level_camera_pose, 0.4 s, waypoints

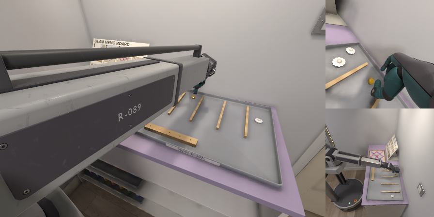R 171 403 729, 0 100 7, 10 -7 99, 13, tips 17 25 104, 17 70 105, 7 36 87, -9 32 78, -18 32 70. Base. Camera 458, -1 58 81, 100 1 0
R543601432500600507510493599013t500500500i500500500m500500500r500500500l500500500 B500500500

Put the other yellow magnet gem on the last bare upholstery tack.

R543614432500600500512500599013r500499499l501500500
